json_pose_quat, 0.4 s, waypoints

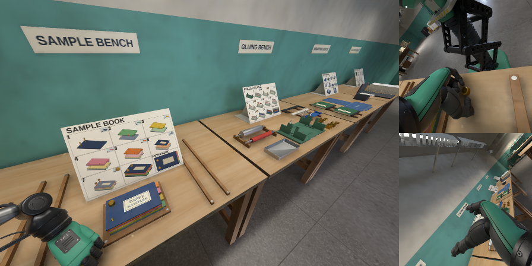R 202 -319 1459, 90 44 8, 41 -89 20, 96, tips 15 -12 123, 21 106 124, 4 106 125, -13 107 122, -28 104 102. L 293 290 816, 1 -1 -100, 55 84 0, 20, tips 17 -23 106, 17 -71 107, 7 -44 74, -10 -41 65, -22 -40 59. Base. Camera 139 -9 1337, 85 -9 -53, -10 -100 1
{"right": {"position": [0.202, -0.319, 1.459], "rotation": [0.093, -0.643, -0.217, -0.729], "gripper": 0.096, "thumb": [0.015, -0.012, 0.123], "index": [0.021, 0.106, 0.124], "middle": [0.004, 0.106, 0.125], "ring": [-0.013, 0.107, 0.122], "little": [-0.028, 0.104, 0.102]}, "left": {"position": [0.293, 0.290, 0.816], "rotation": [0.007, 0.286, 0.958, -0.002], "gripper": 0.020, "thumb": [0.017, -0.023, 0.106], "index": [0.017, -0.071, 0.107], "middle": [0.007, -0.044, 0.074], "ring": [-0.010, -0.041, 0.065], "little": [-0.022, -0.040, 0.059]}, "base": [0.000, 0.000, 0.000]}

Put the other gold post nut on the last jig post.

{"left": {"rotation": [0.002, 0.286, 0.958, 0.001], "gripper": 0.013, "thumb": [0.017, -0.028, 0.106], "index": [0.017, -0.066, 0.107], "middle": [0.007, -0.044, 0.073], "little": [-0.021, -0.040, 0.059]}}
